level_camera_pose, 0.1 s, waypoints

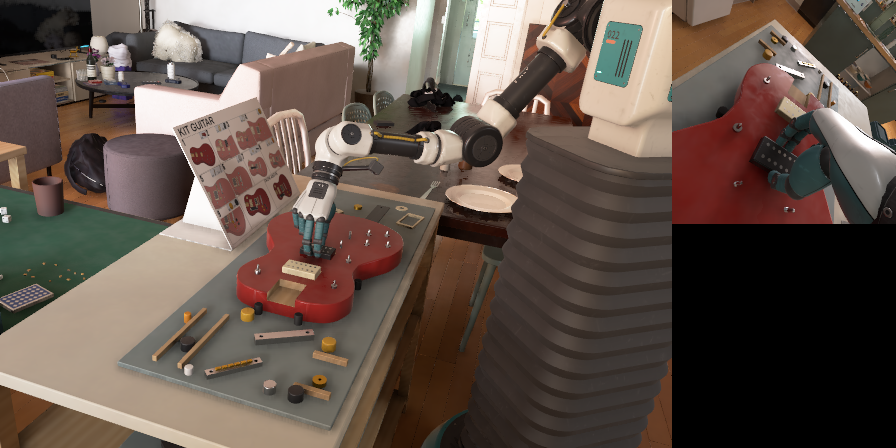R 8 536 1112, 0 100 0, -31 0 -95, 33, tips 15 22 124, 23 70 125, 6 70 125, -10 43 56, -22 42 51. Base. Camera 604, 3 40 92, 100 -9 0
R502634528500600500469500405033t500500500i500500500m500500500r500500500l500500500 B500500500

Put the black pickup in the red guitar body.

R502634528500600500469500405019t500513497i500494499m500494498r501499500 B499499500
